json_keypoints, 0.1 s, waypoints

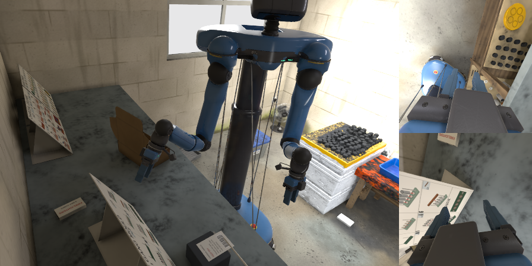R 416 -539 991, 39 -37 -84, -86 18 -48, 82. L 432 120 887, 19 -4 -98, 52 -85 14, 36. Base. Camera 1266 -394 1739, -85 8 -52, 4 100 8
{"right": {"points": [368.8, -494.9, 1092.0, 459.6, -548.4, 1015.4, 372.3, -530.5, 966.7]}, "left": {"points": [409.4, 125.2, 1004.8, 446.4, 96.1, 890.9, 417.5, 143.6, 883.2]}, "base": [0.0, 0.0, 0.000]}

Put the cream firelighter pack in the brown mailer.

{"right": {"points": [382.0, -534.7, 1100.9, 464.4, -607.2, 1030.7, 391.7, -564.1, 974.4]}, "left": {"points": [409.3, 125.5, 1004.5, 445.9, 96.1, 890.6, 416.9, 143.6, 882.9]}, "base": [-0.1, 0.0, 0.000]}
